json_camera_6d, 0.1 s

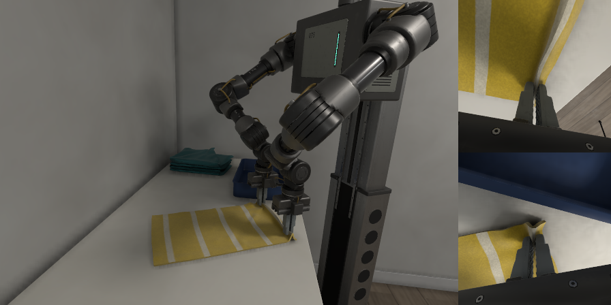R 127 195 1084, -3 96 27, 95 -6 32, 6. L 192 252 889, -3 96 27, 95 -5 31, 6. Base. Camera 503, 3 -96 -27
{"right": {"position": [0.127, 0.195, 1.084], "rotation": [-0.322, -0.266, 0.909, 0.946, -0.059, 0.318], "gripper": 0.006}, "left": {"position": [0.192, 0.252, 0.889], "rotation": [-0.316, -0.269, 0.910, 0.948, -0.055, 0.313], "gripper": 0.006}, "base": [0.000, 0.000, 0.000]}

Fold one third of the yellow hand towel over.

{"right": {"position": [0.124, 0.176, 1.077], "rotation": [-0.322, -0.266, 0.909, 0.946, -0.059, 0.318], "gripper": 0.007}, "left": {"position": [0.189, 0.233, 0.883], "rotation": [-0.317, -0.268, 0.910, 0.948, -0.054, 0.315], "gripper": 0.007}, "base": [0.000, 0.000, 0.000]}
